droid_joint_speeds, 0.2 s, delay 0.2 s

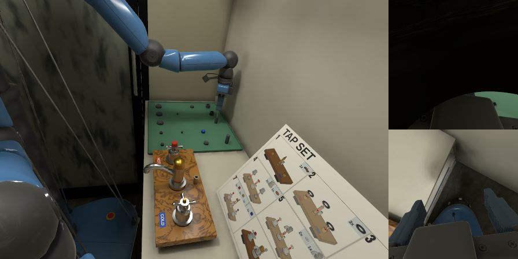R joints 43 -5 121 0 -102 0, 344 -463 132, 18 -16 -97, -68 -73 0, 94. L joints 12 34 61 0 -95 -26, 623 326 96, 0 0 -100, -25 -97 0, 12. Torso joints 792. Base. Camera 433 -507 511, 8 83 -56, 99 -2 11

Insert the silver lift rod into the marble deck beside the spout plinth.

[0.00, 0.00, 0.00, 0.00, 0.00, 0.00, 0.00, -0.01, 0.01, 0.35, 0.00, -0.36, 0.01, 0.92, 0.000, 0.000, 0.000, 0.00]
